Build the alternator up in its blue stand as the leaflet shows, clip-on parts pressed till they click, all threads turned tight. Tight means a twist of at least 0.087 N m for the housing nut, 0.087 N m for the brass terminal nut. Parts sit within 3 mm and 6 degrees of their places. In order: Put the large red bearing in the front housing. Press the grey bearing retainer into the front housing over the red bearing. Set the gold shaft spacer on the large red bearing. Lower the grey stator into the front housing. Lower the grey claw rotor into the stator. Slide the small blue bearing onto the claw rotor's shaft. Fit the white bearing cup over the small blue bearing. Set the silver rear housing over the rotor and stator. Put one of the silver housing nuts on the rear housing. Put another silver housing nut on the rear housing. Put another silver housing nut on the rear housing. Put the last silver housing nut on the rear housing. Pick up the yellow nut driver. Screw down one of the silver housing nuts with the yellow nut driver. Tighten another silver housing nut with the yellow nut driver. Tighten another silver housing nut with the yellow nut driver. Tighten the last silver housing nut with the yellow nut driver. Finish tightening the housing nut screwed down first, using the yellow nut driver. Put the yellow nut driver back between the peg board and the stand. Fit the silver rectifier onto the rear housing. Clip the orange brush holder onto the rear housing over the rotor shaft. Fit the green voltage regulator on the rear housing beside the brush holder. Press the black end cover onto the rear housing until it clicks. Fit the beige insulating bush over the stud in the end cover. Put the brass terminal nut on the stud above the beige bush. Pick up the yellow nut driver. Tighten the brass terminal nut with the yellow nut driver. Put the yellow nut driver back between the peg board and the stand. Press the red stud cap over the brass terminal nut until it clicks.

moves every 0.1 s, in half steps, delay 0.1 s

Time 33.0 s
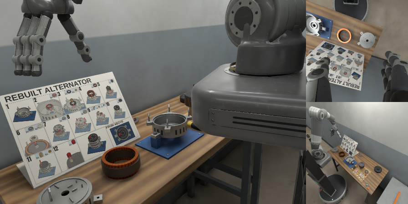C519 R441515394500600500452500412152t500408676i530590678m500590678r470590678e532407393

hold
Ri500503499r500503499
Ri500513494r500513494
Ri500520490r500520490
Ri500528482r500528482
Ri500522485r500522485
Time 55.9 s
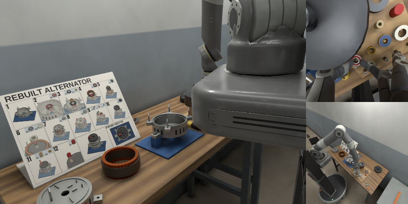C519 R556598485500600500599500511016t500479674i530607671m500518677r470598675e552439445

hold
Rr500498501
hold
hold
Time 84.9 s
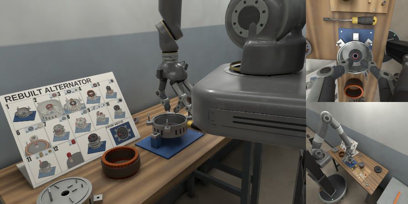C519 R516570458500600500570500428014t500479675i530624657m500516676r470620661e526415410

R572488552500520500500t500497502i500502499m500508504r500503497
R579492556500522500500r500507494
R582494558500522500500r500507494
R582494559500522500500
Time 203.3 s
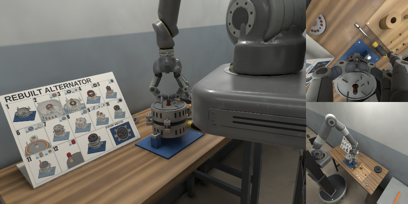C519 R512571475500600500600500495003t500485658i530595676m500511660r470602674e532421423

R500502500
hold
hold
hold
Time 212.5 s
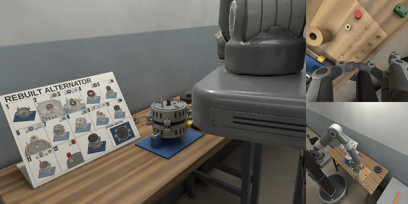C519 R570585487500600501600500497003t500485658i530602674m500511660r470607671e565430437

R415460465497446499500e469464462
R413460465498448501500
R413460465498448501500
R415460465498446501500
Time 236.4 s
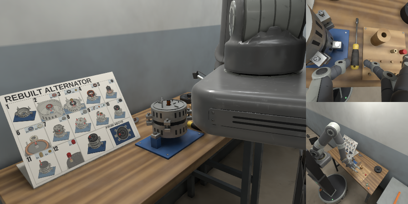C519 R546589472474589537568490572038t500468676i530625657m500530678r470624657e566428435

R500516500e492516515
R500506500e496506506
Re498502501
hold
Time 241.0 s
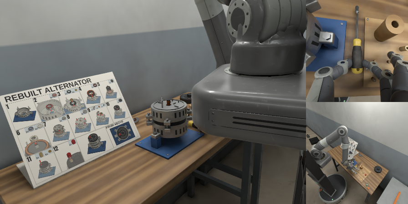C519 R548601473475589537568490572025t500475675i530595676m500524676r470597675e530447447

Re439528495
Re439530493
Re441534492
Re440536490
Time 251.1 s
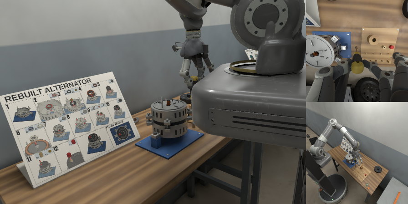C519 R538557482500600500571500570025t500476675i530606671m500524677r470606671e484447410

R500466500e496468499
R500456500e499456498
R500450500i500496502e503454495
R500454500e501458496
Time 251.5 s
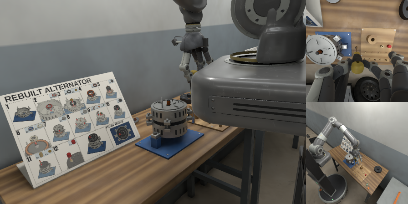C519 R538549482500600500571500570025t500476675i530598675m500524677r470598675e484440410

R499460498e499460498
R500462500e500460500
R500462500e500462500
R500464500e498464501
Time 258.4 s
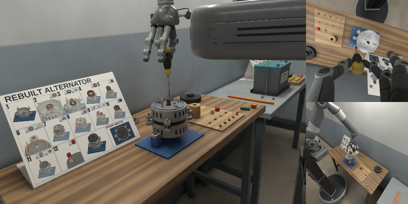C519 R512526475498600498446497416024t500476675i530594677m500524677r470598676e533383414

hold
hold
R502502499
R502498499
R500488500
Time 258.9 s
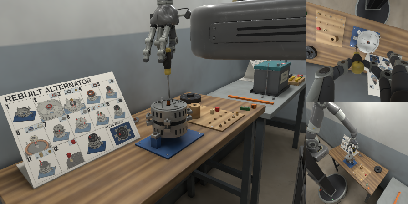C519 R512526475499600498446498416024t500476675i530594677m500524677r470598676e533383413

R500476500
R500470500
R501470502
R501476502
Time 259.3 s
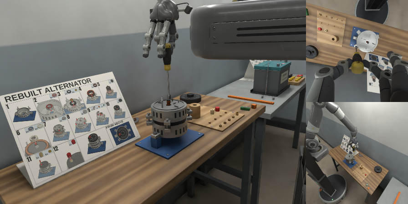C519 R512521475498600498446497416024t500476675i530594677m500524677r470598676e534381411

R501484502
R500492500
hold
hold
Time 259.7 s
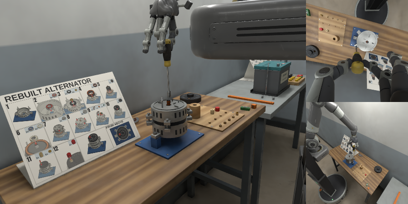C519 R512518475498600498446497416024t500476675i530594677m500524677r470598676e535380409

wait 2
R511508520489498506500
R524516541481496513500
R531526551476498516500
R530532547476500518500
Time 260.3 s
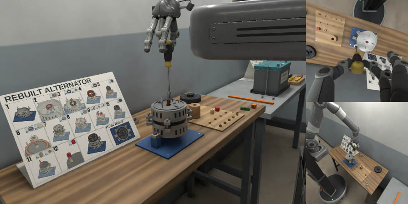C519 R514519479495599491447489416024t500476675i530594677m500524677r470598676e537383416

R524530536482500514500
R517526526487500511500e536540558
R511520513492500507500e535526537
R506510504e520510515
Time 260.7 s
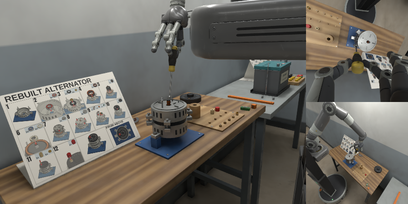C519 R519526487484596475450471419024t500476675i530594677m500524677r470598676e543394432

R499504496e511500503
R493500492e510498499
R496498493e505496496
R498498492502500499500e500494494
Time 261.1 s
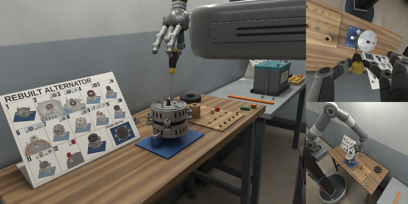C519 R519528487483595474450469419024t500476675i530594677m500524677r470598676e546395434

R491496484507500496500
R481494475512500492500
R476492466517500488500
R477492461519500487500t500530487m500452471
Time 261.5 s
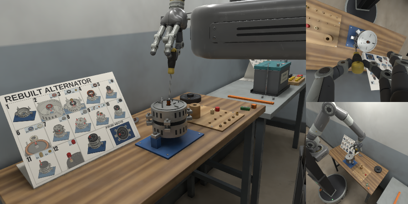C519 R517527484486597479449475418024t500476675i530594677m500524677r470598676e544391430

R477494463519500487500
R479498469517500488500
R487500479512500492500
R492500488507500496500
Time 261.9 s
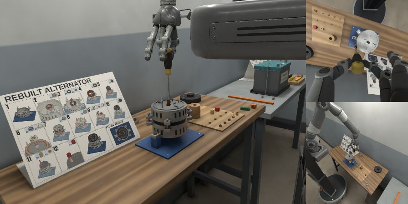C519 R512526477496600494447493415024t500476675i530594677m500524677r470598676e538384418

hold
hold
hold
hold
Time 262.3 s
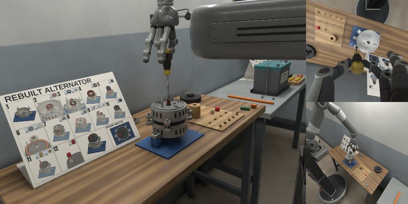C519 R511526475498600498447497415025t500476675i530594677m500523677r470598676e537383416

R499506498501500497500
R499510498505504496500
R499506498503528497500
R499500498501556497500
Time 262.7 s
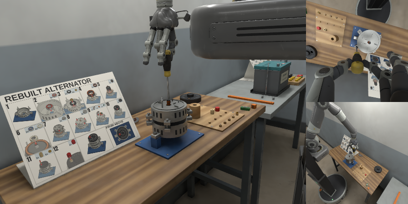C519 R511528475499600499443499417025t500475675i530594677m500523677r470598676e535383416

R500500500501580497500
R500500500500594500500
R500500500500600500500
R502500499500600500500
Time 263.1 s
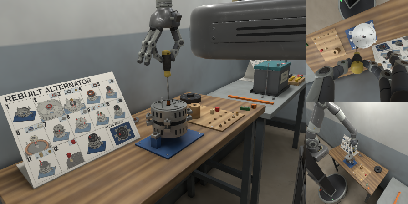C519 R511528475500600500405500468025t500475675i530594677m500523677r470598676e531383414

R500500500500600500500
R499500498499600498500
R499500498499600498500e461508483
R500500500500600500500
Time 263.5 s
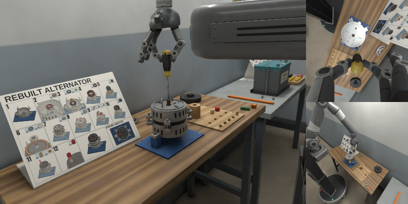C519 R511528475500600500411500545025t500475675i530594677m500523677r470598676e525384411

R500500500500600500500
R502500499499600498500
R500500500499600498500
R497500499500600500500
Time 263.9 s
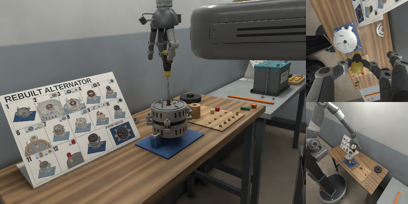C519 R512528475500600500469500595025t500475675i530594677m500523677r470598676e517386408

R499500498500600500500
R502500499500600500500e452520482
R500500500500602500500
R498500501500600500500
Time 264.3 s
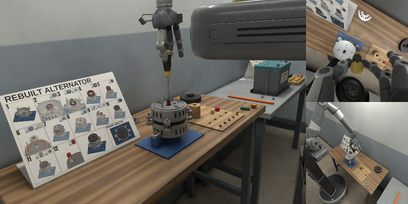C519 R511528475500600500555500584025t500475675i530594677m500523677r470598676e505391403

R500500500500600500500
R500500500500600500500
R500500500500600500500
R500500500500600500500
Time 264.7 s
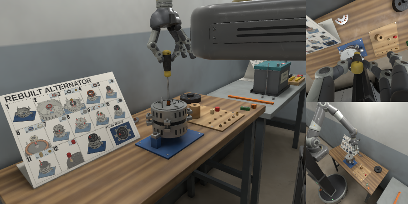C519 R511528475500600500595500530025t500475675i530594677m500523677r470598676e497395400

R500500500500600500500
R500500500500600500500
R500500500500600500500
R500500500500600500500
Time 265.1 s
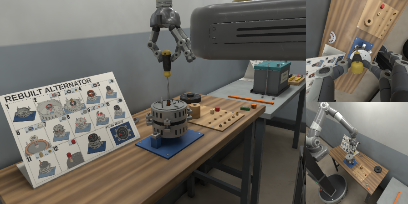C519 R511528475500600500588500453025t500475675i530594677m500523677r470598676e486404396

R500500500500600500500
R500500500500598500500
R500500500500584500500
R500500500500566500500
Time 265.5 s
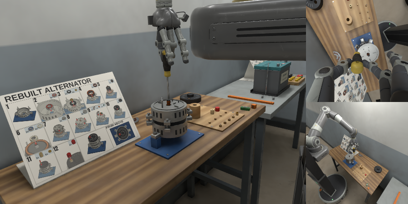C519 R511528475500600500531500405025t500475675i530594677m500523677r470598676e476416393

R500500500500538500500
R502500499
hold
hold
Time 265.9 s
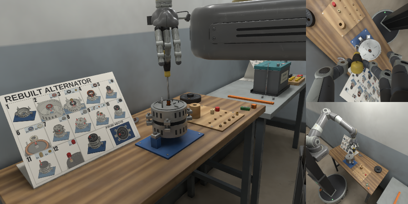C519 R511528475500600500508500400025t500475675i530594677m500523677r470598676e473421392

Rt500524491m500462481
R500500500500498500500t500508497m500486495
R500500500500496500500t500499500m500501500
R500500500500490500500t500498500m500502500
R500500500500466500500t500497500m500503500
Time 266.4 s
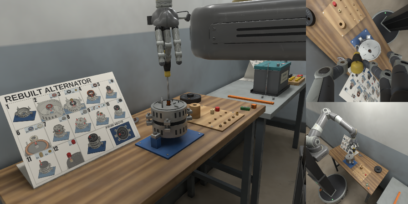C519 R511528475500600500510500400027t500474675i530594677m500524677r470598676e473421392

R500502500500440500500t500496500m500503500
R502500499500418500500t500493500i500515492m500506500r500513492
R502500499500402500500i500522487r500520487
R500498500500398500500t500496500i500523486r500520487
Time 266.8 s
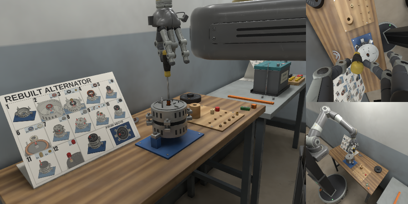C519 R511528475500600500559500419038t500468676i530601673m500530677r470603672e480411394

R500498500500396500500i500515489r500515489
R500500500500396500500i500510492r500509493
R500500500500396500500i500506495e545460515
R500498500500396500500i500504496m500500501r500503497
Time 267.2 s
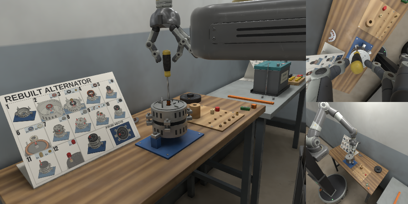C519 R511528475500600500598500478043t500466676i530620661m500532677r470621660e489402397

R500498500500398500500
R500500500500398500500
R500500500500396500500i500505496r500501499
R500498500500396500500i500505496
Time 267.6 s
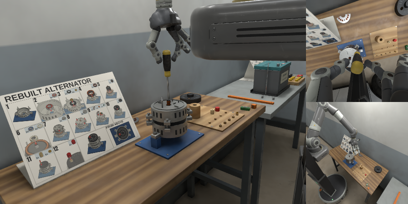C519 R511528475500600500577500564043t500466676i530620661m500532678r470624657e502392402

R500498500500398500500
R502500499498398501500
R500500500498396501500
R500500500500396500500
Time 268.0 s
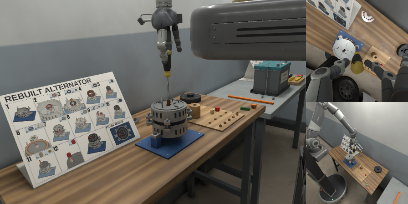C519 R511528475500600500516500599043t500466676i530624657m500532678r470624657e510389405

R500500500500396500500
R499498498500398500500e532490513
R500498500500398500500
R502500499500396500500
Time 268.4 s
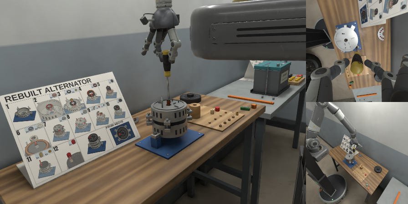C519 R511528475500600500439500579043t500466676i530625657m500532678r470624657e519386409

R502500499500396500500
R500500500498398501500
R500500500498398501500
R500500500500398500500
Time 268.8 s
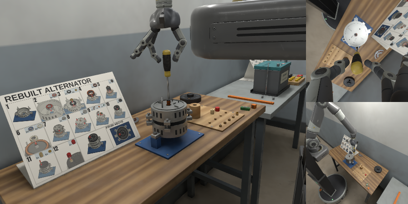C519 R511528475500600500400500510043t500466676i530625657m500532678r470624657e527384412

R500500500500396500500
R500500500500396500500e524498509
R500500500500398500500
R500500500500398500500
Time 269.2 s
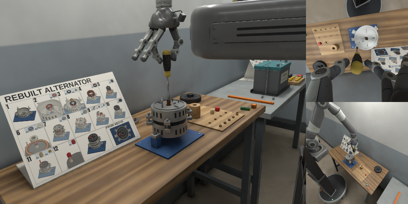C519 R511528475500600500425500434043t500466676i530625657m500532678r470624657e533383415

R501500502500400500500
R500500500498412501500
R500500500498430501500e529502512
R500500500500462500500
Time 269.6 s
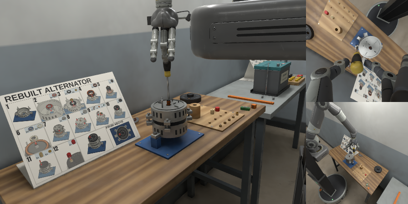C519 R511528475500600500491500400043t500466676i530625657m500532678r470624657e539383417

hold
R499500498501500502500
hold
hold
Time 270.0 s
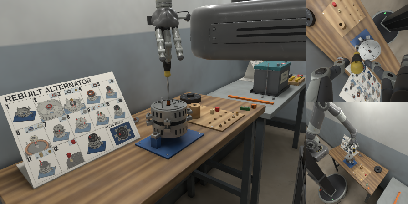C519 R511528475500600500509500400043t500466676i530625657m500532678r470624657e541384418

R500498500500502500500t500504500m500495500
R498498501t500511500m500488500e508500506
R498498501500504500500t500511500e513502508
R503500501500512500500t500503499m500494498e508502504
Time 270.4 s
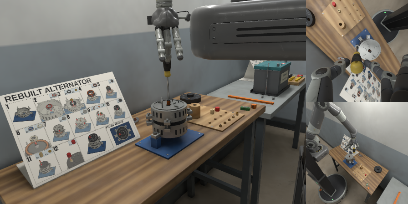C519 R511528475500600500508500400036t500469676i530625657m500528678r470624657e542383418

R502500499500534500500t500513495i500497503m500478491r500495504
R500500500500558500500t500524489i500494505m500461480r500493506
R498500501500580500500t500532485i500492506m500453473r500492506
R500500500500594500500i500492506r500492506
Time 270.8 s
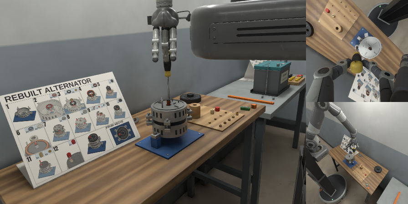C519 R511528475500600500482500402026t500473675i530622659m500523677r470621660e542384418

R500498500500600500500t500532486i500492506r500492506
R500498500500602500500t500531486i500492505m500454474r500492505
R500498500500602500500i500492505r500492505
R500498500499602498500i500492505r500492505
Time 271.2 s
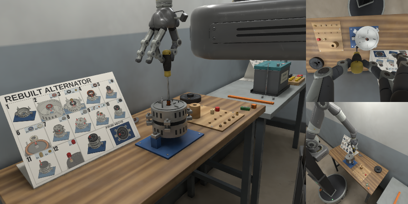C519 R511528475500600500419500442025t500474674i530612667m500523677r470611667e536383416

R502498499499602498500i500492505r500492505
R502498499500600500500i500492505r500492505
R501498497500600500500i500491504r500492504
R499500498499602498500
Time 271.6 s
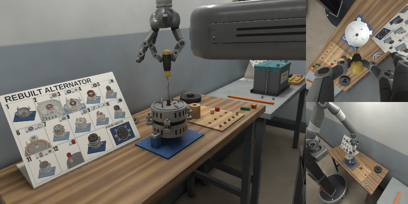C519 R511528475500600500402500518025t500474674i530603673m500523677r470602673e530384414

R500500500499602498500i500495502r500496502
R500498500500602500500
R499498498500602500500
R499500498499600498500e459508484
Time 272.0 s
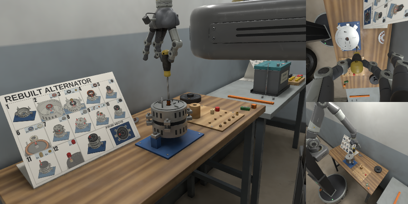C519 R511528475499600500453500588025t500474674i530596676m500523677r470596676e522385410

R500500500499600498500
R500498500500602500500
R500500500500602500500
R499500498500600500500
